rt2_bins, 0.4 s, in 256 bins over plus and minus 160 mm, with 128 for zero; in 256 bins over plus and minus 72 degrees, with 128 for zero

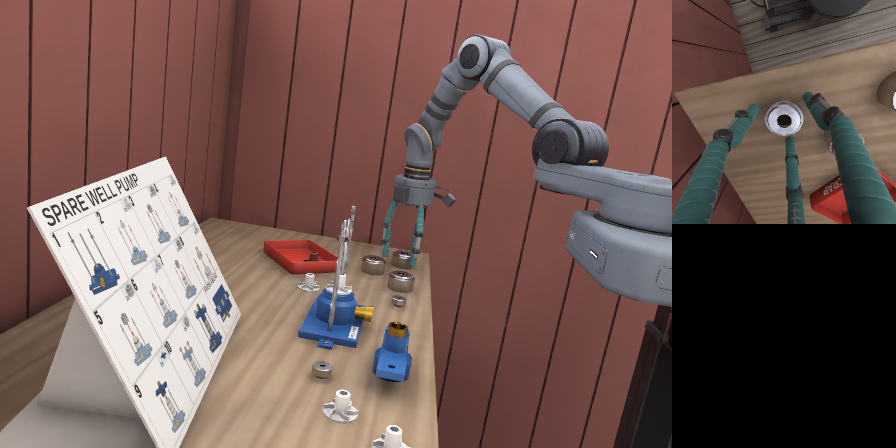R 441 -388 28, -1 0 -100, -50 87 1, 78. Base. Camera 461 1018 410, 11 -97 -23, -98 -14 13

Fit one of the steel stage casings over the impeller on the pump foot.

0 128 128 127 129 127 128 152 128 128 128
